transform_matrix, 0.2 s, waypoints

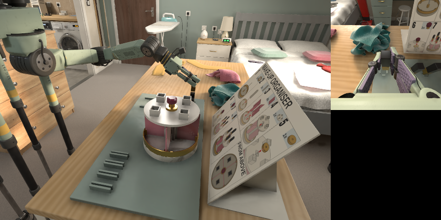R 831 220 131, 83 1 -56, 1 -100 0, 19. Base. Camera 860 -587 458, -17 84 -52, 98 21 1
matrix: 0.559 0.008 0.829 0.831 0.001 -1.000 0.008 0.220 0.829 -0.004 -0.559 0.131; gripper: 0.019
base: 0.000 0.000 0.000

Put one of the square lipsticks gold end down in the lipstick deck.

matrix: 0.563 0.007 0.826 0.831 0.005 -1.000 0.006 0.157 0.826 0.001 -0.563 0.199; gripper: 0.000
